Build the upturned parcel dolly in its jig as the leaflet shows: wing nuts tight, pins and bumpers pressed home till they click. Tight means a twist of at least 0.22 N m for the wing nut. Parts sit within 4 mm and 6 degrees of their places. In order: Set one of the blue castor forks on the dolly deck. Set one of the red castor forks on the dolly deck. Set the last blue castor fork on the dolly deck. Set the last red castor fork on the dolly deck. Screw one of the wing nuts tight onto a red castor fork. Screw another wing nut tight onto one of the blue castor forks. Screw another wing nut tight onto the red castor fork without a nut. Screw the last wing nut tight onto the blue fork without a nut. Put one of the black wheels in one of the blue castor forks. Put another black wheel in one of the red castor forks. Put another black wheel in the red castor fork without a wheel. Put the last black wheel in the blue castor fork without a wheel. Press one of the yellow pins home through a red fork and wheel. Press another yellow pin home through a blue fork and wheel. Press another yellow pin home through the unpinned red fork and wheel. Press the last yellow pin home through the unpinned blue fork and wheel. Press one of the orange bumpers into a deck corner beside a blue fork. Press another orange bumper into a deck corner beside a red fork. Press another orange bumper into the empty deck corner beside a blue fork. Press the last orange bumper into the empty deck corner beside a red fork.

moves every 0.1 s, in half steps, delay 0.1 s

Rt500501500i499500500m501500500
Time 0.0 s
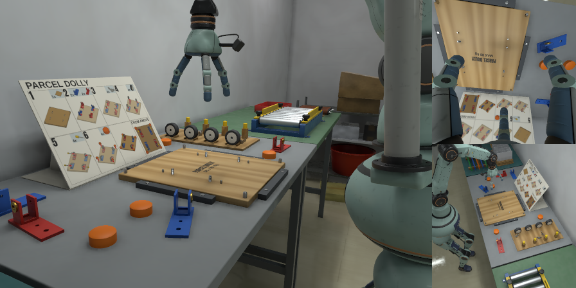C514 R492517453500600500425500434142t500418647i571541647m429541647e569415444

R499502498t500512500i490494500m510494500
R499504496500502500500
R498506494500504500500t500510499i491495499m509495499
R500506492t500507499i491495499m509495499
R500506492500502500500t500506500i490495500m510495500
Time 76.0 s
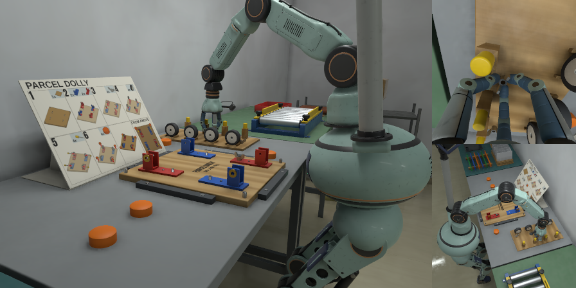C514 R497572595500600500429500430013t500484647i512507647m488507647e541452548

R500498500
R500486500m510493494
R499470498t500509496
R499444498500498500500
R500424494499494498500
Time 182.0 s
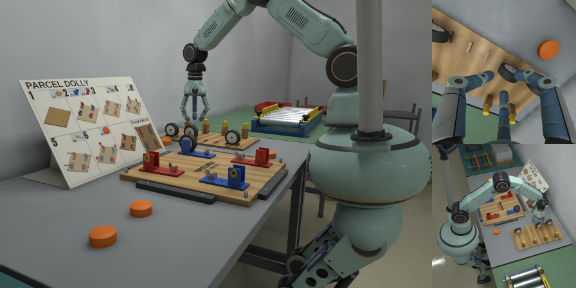C514 R479552574500600499410500543042t500471646i525515646m475514647e538441533

hold
hold
hold
R500506500
R500514500
R500524500
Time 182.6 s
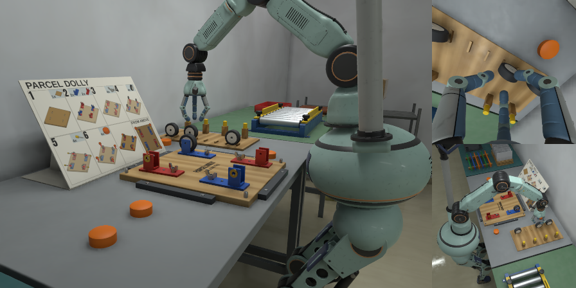C514 R479553574500600500410500543042t500471646i525515646m475514647e538441533

R502530499t500504501i496498501m505497500
R502530499
R500526500t500504500i496498500m505497499
R500518500t500506500i495497500m505497500
R500510500t500506500i495497500m505497500
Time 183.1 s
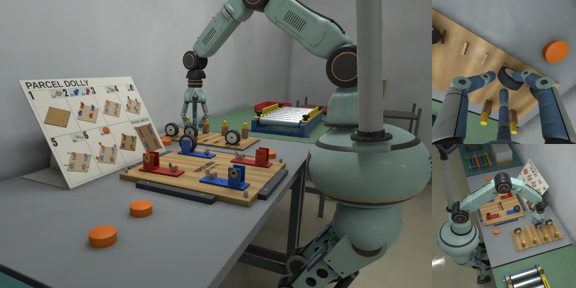C514 R480560574500600500410500543034t500475647i522513647m479512647e536445534

R500504500t500505500i495497500m504498500
Rt500505500i495497500m505497500
Rt500505500i499499500m501500500
Rt500505500i499500499
Rt500505500
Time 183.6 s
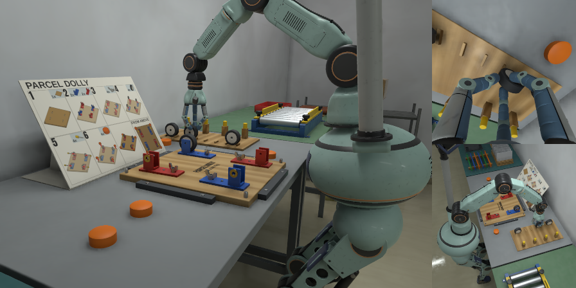C514 R480562574500600500410500543021t500483647i518509648m483509648e535445535

Rt500505500i499500499
Rt500505500
Rt500506500
Rt500503498i495497498m506497497
Rt500506496i489494495m511494495
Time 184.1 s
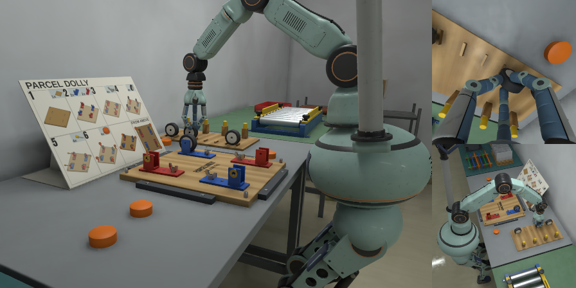C514 R480562574500600500410500543018t500490648i518510647m483510647e536445535

Rt500509494i484492492m516491492
hold
R500498500
R499488498
R498476492m515494493
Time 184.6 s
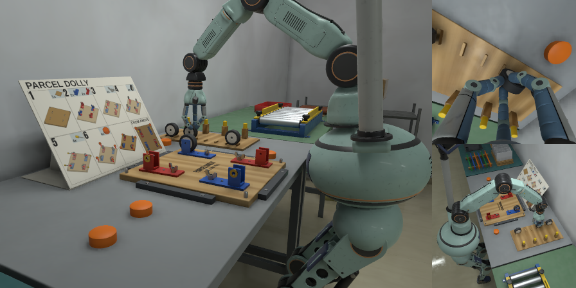C514 R480561574500600500410500543013t500493645i516508646m485507646e536445535

R496464474
R491460450
R485464423
R482470399500498500500i485494492m516495492
R481478387
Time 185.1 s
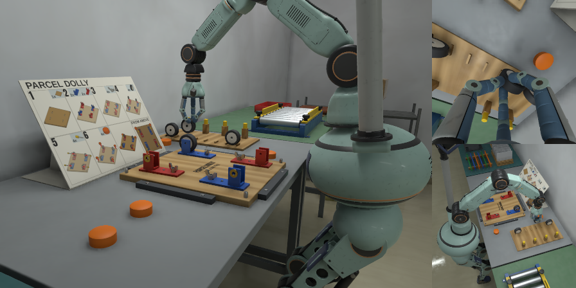C514 R478553564500600500410500543013t500493645i516508646m485507647e538438528

R477484382
R476488378
R479488379500498500500t500506497i484495492
R478486377
R478486377498498501500
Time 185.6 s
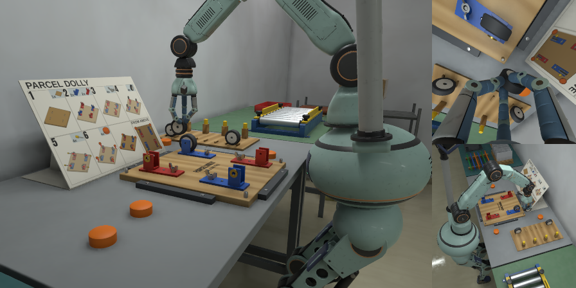C514 R472548532500600501409499541012t500493645i516508646m485508647e538431512

R478488377
R477488380498498501500
R476486378
R479488379498498499500
R479488379
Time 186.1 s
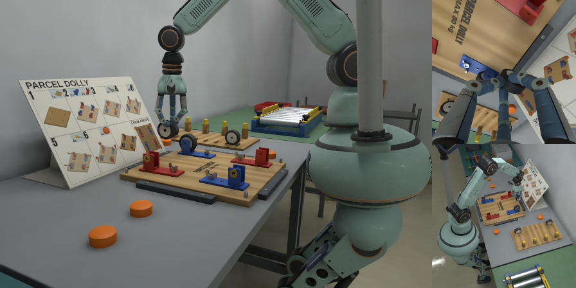C514 R466545498499600501408499540012t500493645i516508646m485508647e536430498

R478492383498498501500t500505498i484496493m516496492
R480498399
R485504421
R491510450t500504498i483496492
R495512476500498500500
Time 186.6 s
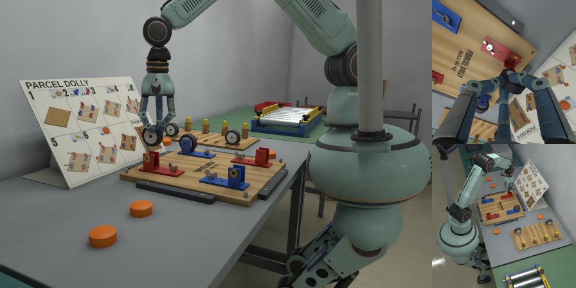C514 R461543469500600500408500539013t500493645i516509646m485508647e532433486

R497508490
Rm517496492
hold
hold
Rt500503498
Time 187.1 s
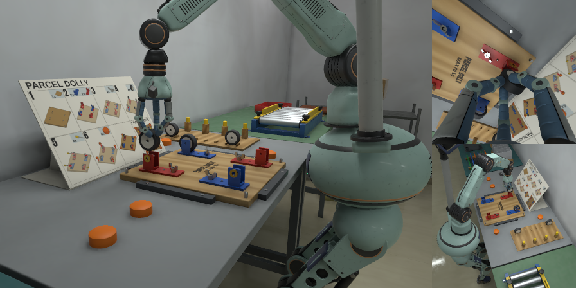C514 R460545466500600500408500538013t500493645i516509646m485509647e531435484

hold
hold
R502502501
R505504503498502501500
R505506503t500503499
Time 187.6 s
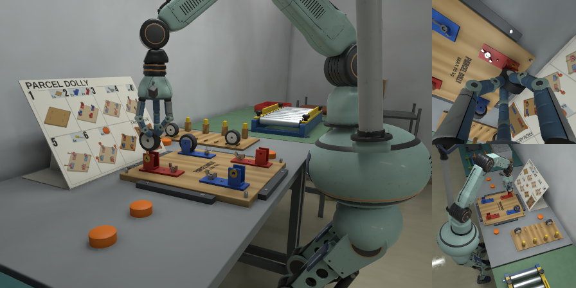C514 R461545466500600500408500538013t500493645i516509646m485509647e531435484

R502510501498500501500
R500512500t500502499
R500510500
R502510499m517496491
R502512499
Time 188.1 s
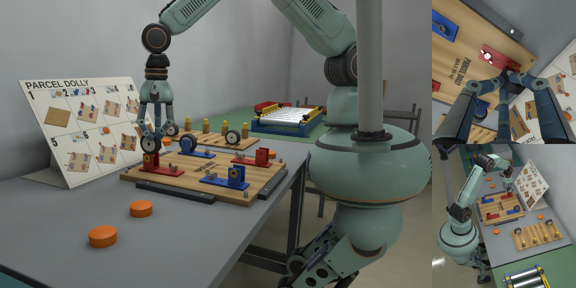C514 R461548466500600499408500539013t500493645i516509646m485509647e531435484

R500512500
R498510501
R500510500i482496491
R500510500
R500510500t500502499
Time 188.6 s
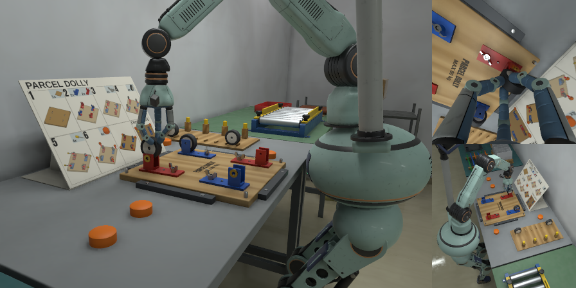C514 R461551466500600499408500539013t500493645i516509646m485509646e529437484

R500510500
R500512500
R500512500t500501499
R500510500
R500510500
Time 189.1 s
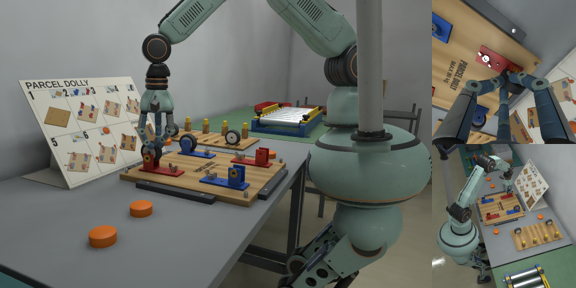C514 R461554466500600499408500539013t500493645i516509646m485509646e528438484

R500510500
R500510500m518497492
R500510500
R500512500
R500508500
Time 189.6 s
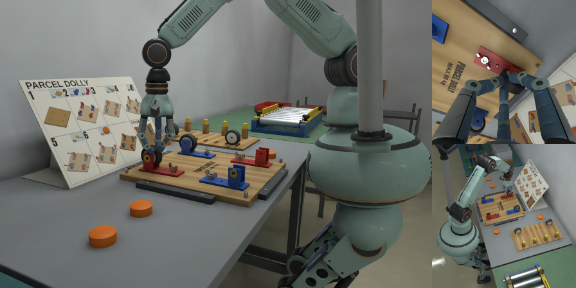C514 R461557466500600499408500539013t500492645i516509646m485509646e527440484

R500500500
hold
R500500500
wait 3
Ri487496494m513496494
Rt500501500i495499498m505499498
R501500502t500499500i501501500m499501500
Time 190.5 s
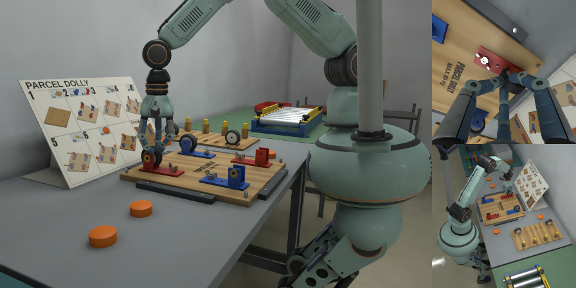C514 R461557466500600499408500539013t500492645i516509646m485508646e527440484

R501496502t500497500i502502500m497502500
R500486500t500494500i504503500m496503500
R501474502t500493501i500501500m499501500
R502460514501502502500t500488501i506504500m494504500
R501454531t500485501i507504500m493504500
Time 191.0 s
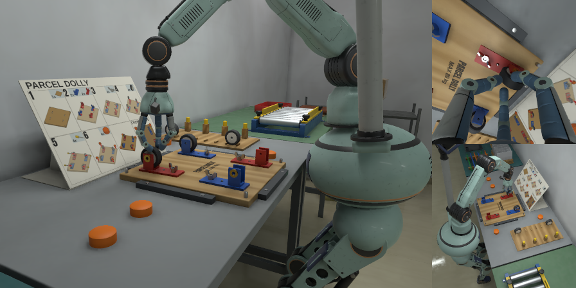C514 R461554467499600499408500539023t500487645i520511647m481511646e528438484

R500462556501500502500i505503500m494503500
R501476581503500503500
R501490602504502505500t500497500
R501502615504502505500
R501510621504502505500
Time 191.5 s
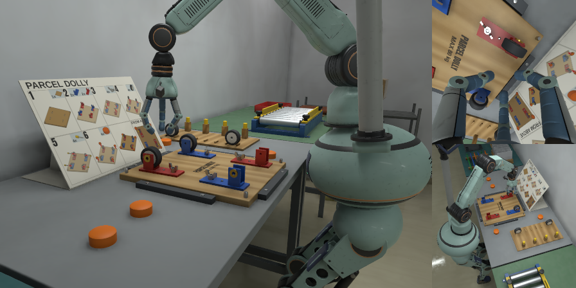C514 R461546484496600500408496540042t500472646i525515647m475514647e533432492

R500510619504502505500
R502508618504502505500
R501508616504502505500
R502510618506502505500
R501510621506502505500
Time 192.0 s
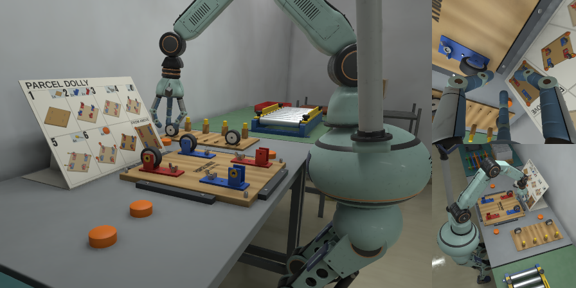C514 R461548517491600503409491541042t500471646i525515647m475514647e535433505

R499510617504502505500
R499508617504502505500
R501508616504500507500
R502510618504502507500
R500510619504502505500
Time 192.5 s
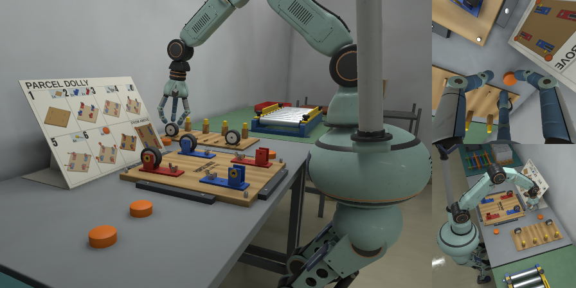C514 R461551549487599506410485542042t500471646i525515647m475514647e534437519

R500510619504502505500
R502508604504502505500
R502506589504502505500
R500504563
R499504540502500501500
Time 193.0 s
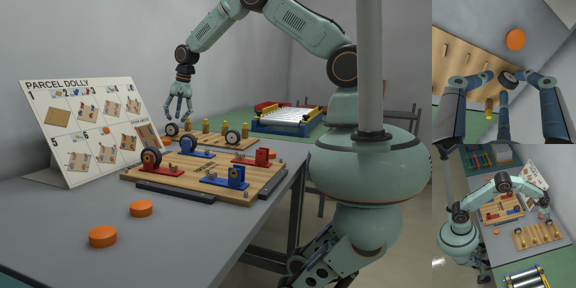C514 R461553579482598508412480543042t500471646i525515647m475514647e534446533

R501502516
R501500504
R500500500
hold
hold
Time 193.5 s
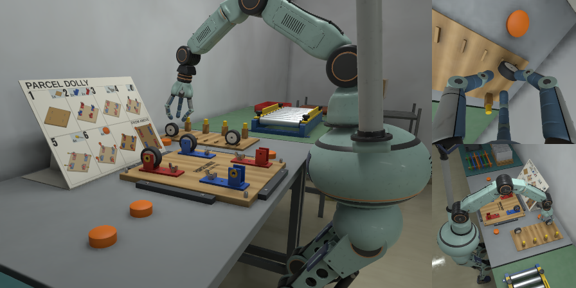C514 R461554584481598509412479543042t500471646i525515647m475514647e534448536

hold
R498504499
R496512499
R494524500501498502500
R494532500t500504500i495497500m504498500
R496532499
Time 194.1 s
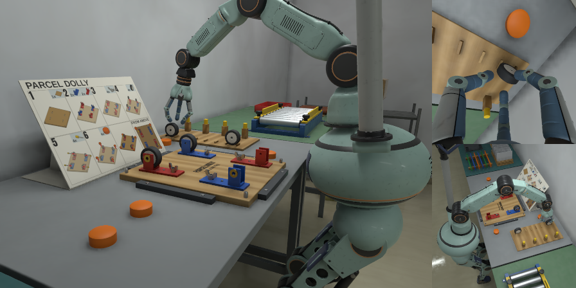C514 R460557584481598509412479542042t500471646i525515647m475514647e533450536

R498524499t500504500m504498500
R499518498t500504500i495497500m504498500
R500510500t500504500i495497500m504498500
Rt500504500i495497500m504498500
Rt500504501i495497500m504498500
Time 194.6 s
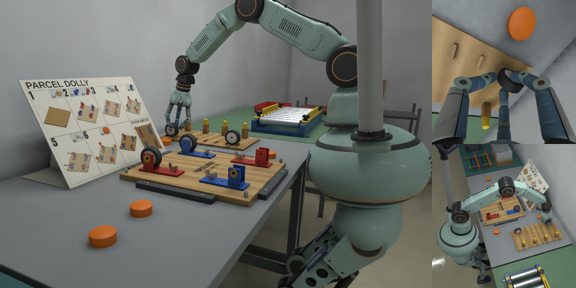C514 R459563584481598509412479542027t500478646i518510647m481511647e531453537

R500500500t500504501i495497500m504498500
Rt500505500i499500499m500500499
Rt500506499m500500499
Rt500506500
Rt500505500m501500500
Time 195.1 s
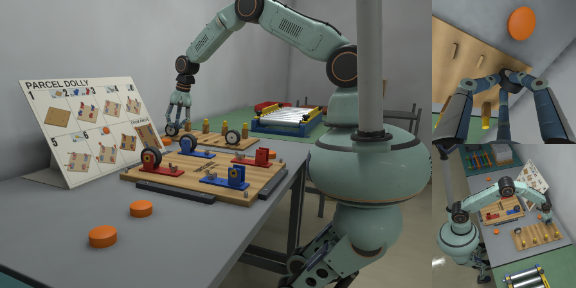C514 R459563584481598509412479542021t500485646i517509647m481510647e531453537

Rt500505500
Rt500501499i498499499m502500499
Rt500504498i493496497m507496497
Rt500508495i488493494m512493494
Rt500510495i486492493m514492493
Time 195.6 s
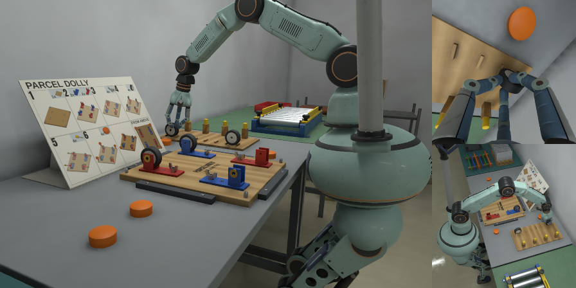C514 R459563584481598509412479542017t500489646i516509646m482510646e531453537

R500498500
R501488498500498500500t500507496i486494493
R505476494502494499500m514494493
R513464481503480497500i486495493
R527460463504464493500t500505497
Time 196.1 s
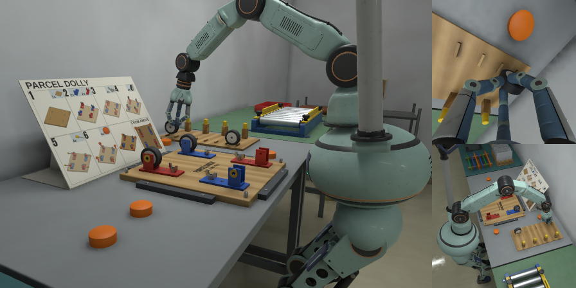C514 R460559583481598509410479538013t500492644i515507646m483509646e532451536

R543464441507444488500
R556472423508428485500
R565480412506418484500
R570486406504414484500
R571488404504412484500t500504498i485496493m515495493
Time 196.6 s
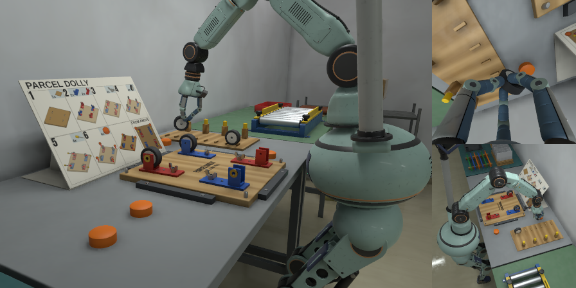C514 R474551564488599505403489478013t500492644i515507646m483509646e539436527

R571488402502410485500
R571490402500412485500
R571488402498410486500
R570488404496410487500
R571488404494410487500t500504499
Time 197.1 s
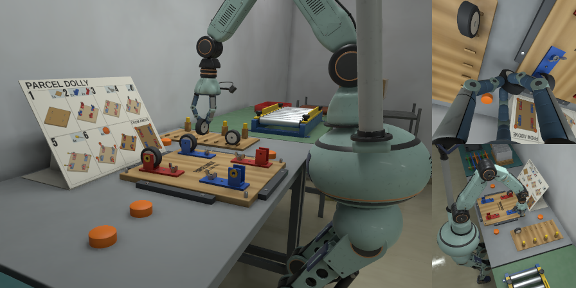C514 R494548537498600501452499412013t500492644i515508646m483509646e549423515

R571490404492412488500m516495493
R573488401491410490500i484496492
R571488402489410491500
R570488404487412491500t500503498m516495492
R570490406485412492500i484496492
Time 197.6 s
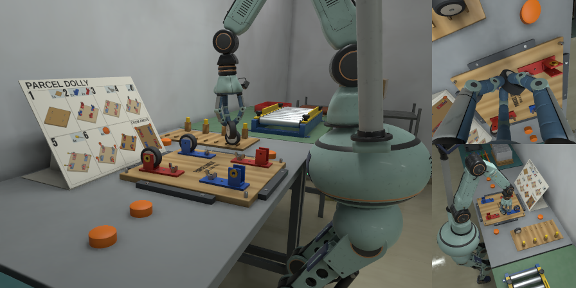C514 R514545511508600496533494406013t500493645i515508646m483509646e560415504

R569494409483412492500
R558500420484424494500m516496492
R546506436484436494500
R528510460489458497500t500502499i484497492
R513512480491476498500
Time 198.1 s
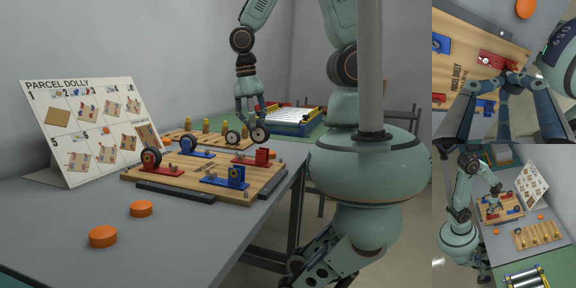C514 R530545490517598493585481451013t500492644i515508646m483509646e567411498

R506508492496488499500
R501502498498496499500
hold
hold
hold
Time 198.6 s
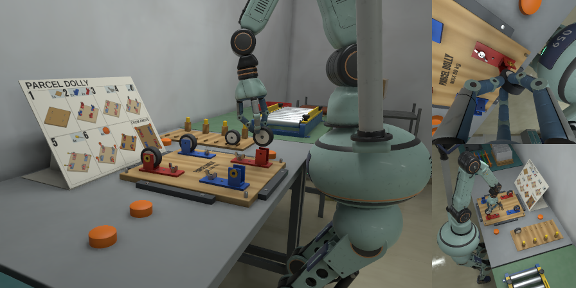C514 R531546489519598491588479458013t500492645i515508646m483509646e566412497

R498502501502502499500
R499506498504504499500t500501500
R499510498504506499500
R500512500
R500512500m516497492
R500510500
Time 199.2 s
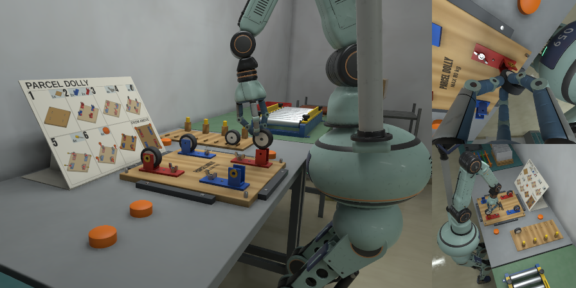C514 R531548488519598493587480455013t500492645i515508646m483509646e564412497

R500510500
R502510499
R502510499
R500510500
R498512501
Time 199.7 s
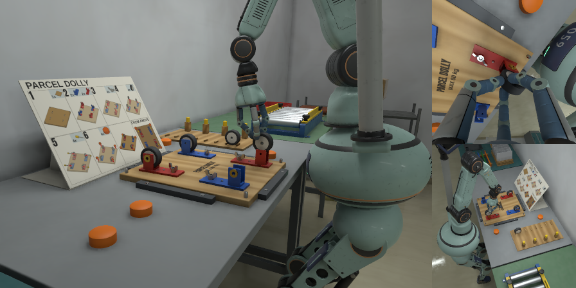C514 R531551488519598493587480455013t500492645i515508646m483509646e561414497

R500512500
R500510500
R500510500
R500510500
R500510500
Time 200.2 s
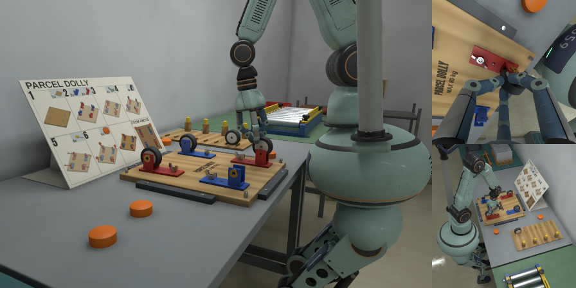C514 R531554488519598493587480455013t500492645i515508646m483509646e558415497

R500510500
R500512500
R500512500
R501510502
R501510502
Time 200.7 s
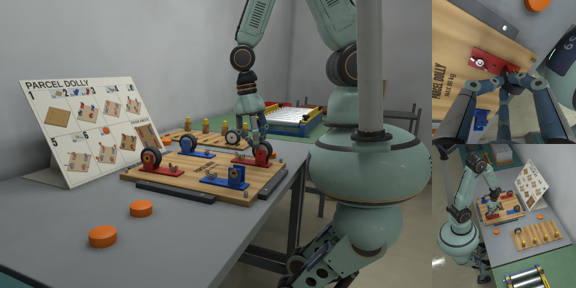C514 R531558488519598493587480455013t500492645i515508646m483509646e555417497

R500510500
R500498500
R500498500
hold
hold
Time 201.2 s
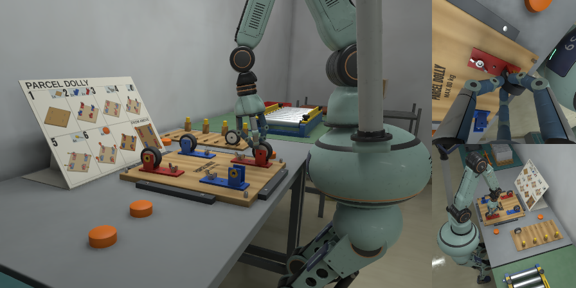C514 R531558489519598492587480455013t500492645i515508645m483509645e554417497

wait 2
Ri490498496m510498496
R498500501t500501500i498500499m502500499
Rt500498500i501501500m499501500
R501496502500502500500t500496500i503502500m497502500
R501488502t500487501i507504500m493504500
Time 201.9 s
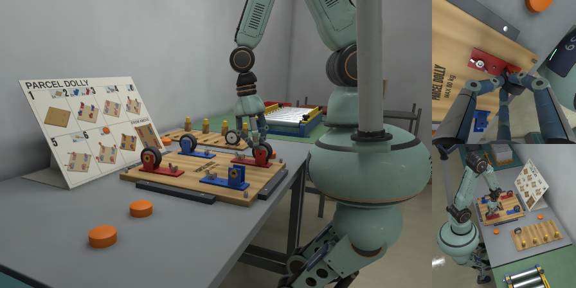C514 R531558489519598493587480455015t500492645i516509646m482510646e554417497

R499478504502504499500t500482501i511507500m488507500
R498470513504516499500i507504501m492505501
R497466524506530500500t500491501i503502501m497502501
R495474539510550499500m503499501
R495484552515568500500
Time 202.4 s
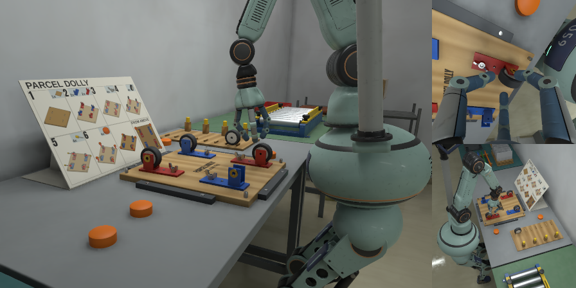C514 R531552492518598493581481444043t500473646i525514647m472516646e561414498

R492494559516580499500t500499500
R491500561515584500500
R492504563515586500500
R492504565515588500500
R492504563515588500500
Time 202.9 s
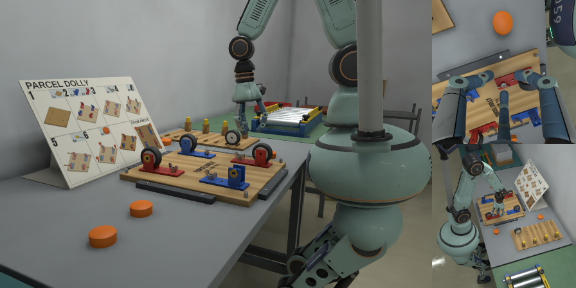C514 R528550507513599494521491403042t500471647i525514647m475515647e563413503

R491504561513586500500
R492504563513588502500
R492502565513588502500
R492502563511586501500
R492504563509586502500
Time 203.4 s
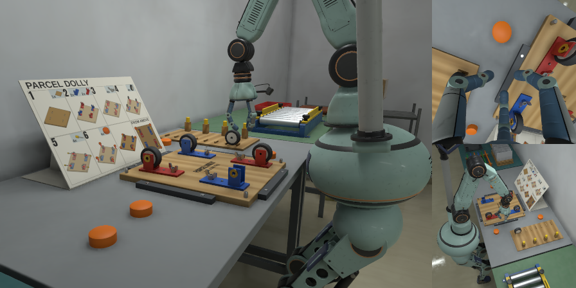C514 R526551525508600497441502419042t500471647i525514647m475515647e562415509

R492504563507588504500
R494502562507588504500
R494502562507588504500
R491502561506586505500
R492504557506578505500
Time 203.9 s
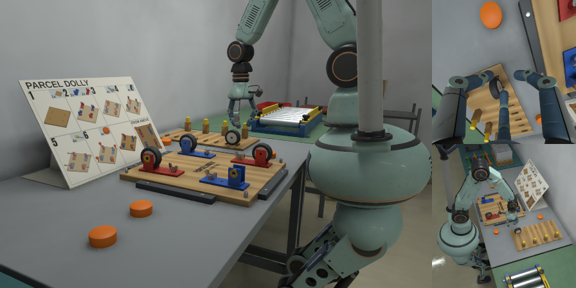C514 R523552542503600498401503490042t500471647i525514647m475515647e561417515

R493502548503566503500
R496502535502548501500
R498502521502530501500
hold
R499498502501504502500
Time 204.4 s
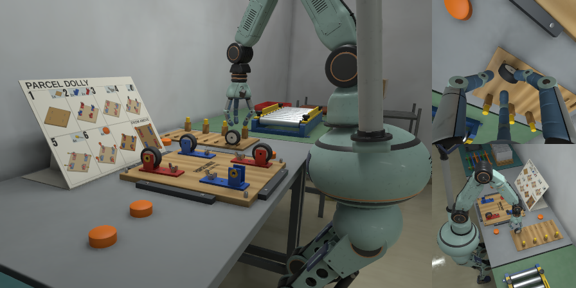C514 R522553554500600500410500543042t500471647i525514647m475515647e560419520

hold
R500500500
hold
hold
R502506499499498498500
R502514499
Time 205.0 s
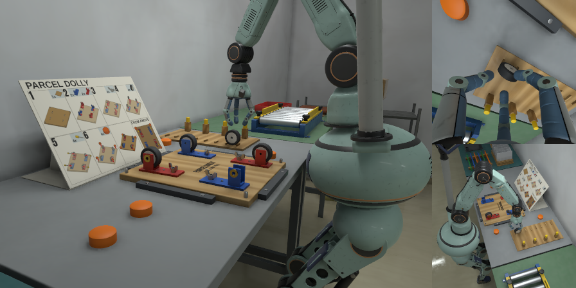C514 R522553554500600500410500544042t500471647i525514647m475515647e560419520

R502524499500498500500
R502530499500498500500t500505500i495497500m504497500
R500530500
R500526500500498500500t500505500i495497500m505497500
R500518500t500505500i495497500m505497500
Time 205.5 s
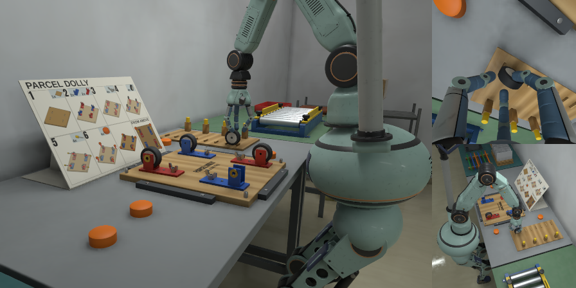C514 R522560554500600500410500543033t500475647i521512647m478512647e556422523

R502510499t500505500i495497500m505497500
R500506500t500505500i495497500m505497500
R500502500t500505500i495497500m505497500
Rt500505500i499500499m501500499
Rt500505500m500501499
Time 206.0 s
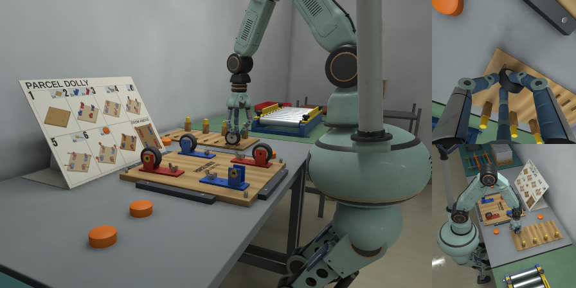C514 R522561554500600500409500542021t500483647i517509648m483509648e554424525

Rt500505500
Rt500505500
Rt500505500
Rt500505500
Rt500501500
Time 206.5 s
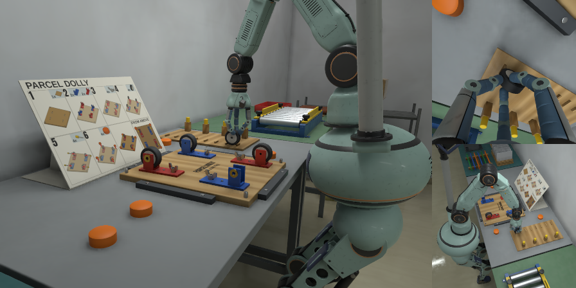C514 R522562554500600500409500542018t500490647i517510647m482510647e554424525

Rt500504497i493496497m507496497
Rt500507495i488493494m512493494
Rt500510494i485492492m515492492
R500498500t500508496i486493493m514493493
R501488498i486494493
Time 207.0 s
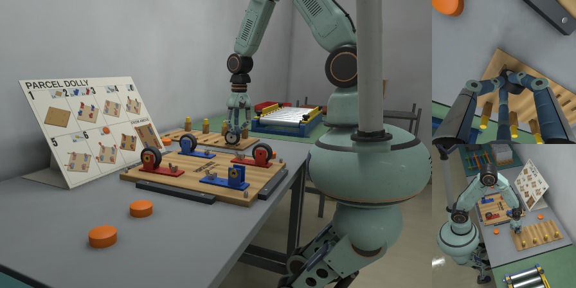C514 R522562554500600500409500542012t500494644i516508646m484508646e554424525

R502476493t500505497
R501466477m514494493
R499460454
R497464428i485495493
R497472405
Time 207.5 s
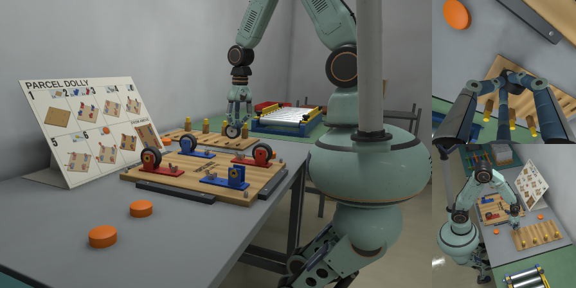C514 R522554547500600500409500542012t500494644i516508646m484508646e559419519

R497480390
R497486384t500505498m515495493
R497488384
R496488382498502499500i485495493
R498488380m515495493
